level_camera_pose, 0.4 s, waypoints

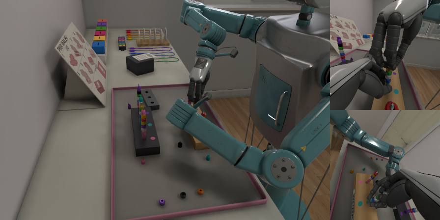R 125 410 728, 0 100 0, -54 0 -84, 4, tips 17 39 123, 23 55 124, 6 61 125. L 120 482 726, 60 67 43, 57 1 -82, 7, tips 15 -36 124, 23 -57 124, 7 -59 124. Base. Camera 547, 1 54 84, 100 -3 0
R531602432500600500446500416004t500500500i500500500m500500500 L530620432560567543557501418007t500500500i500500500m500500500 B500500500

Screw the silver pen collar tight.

R531602432500600500400500490000t498511496i499498499m500490496 L530620432560567543558501418000t500488496i499505498m500507497
